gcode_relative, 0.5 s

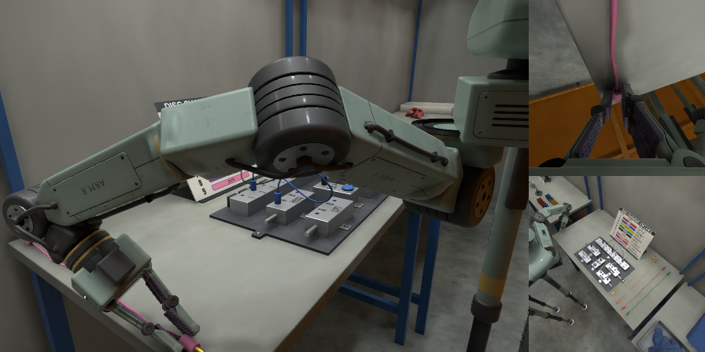R 546 323 23, -74 -10 -66, -19 -92 34, 15. Base. Camera 283 609 362, 39 -87 -31, -91 -41 -2

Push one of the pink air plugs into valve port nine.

G91 G1 X14.6 Y-0.5 Z42.1 A0.4 B-5.3 C2.1 S0.0
